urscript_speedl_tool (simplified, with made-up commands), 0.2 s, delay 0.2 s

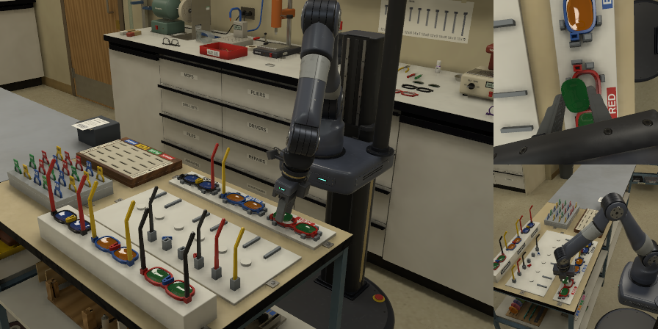R 103 688 1226, -16 98 13, 52 -3 85, 36. Base. Camera 730, 0 41 91, 100 -1 0

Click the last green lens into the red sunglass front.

speedl(in_tool([0.006, 0.015, -0.001, 0.00, 0.00, 0.12]), a=5)
rq_move(184)
set_base([0.000, 0.000, 0.00])
